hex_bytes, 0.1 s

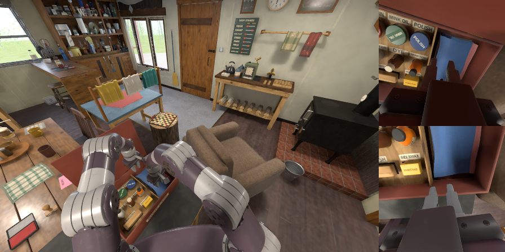R -180 734 363, -1 100 0, 48 1 88, 22. L -347 732 463, -4 100 3, 48 0 88, 22. Base. Camera 894, 0 63 77, 100 0 0

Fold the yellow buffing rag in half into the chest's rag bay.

7BE7FE7DC7FF7E6758C557C477A7D980F7E774AC31800800800
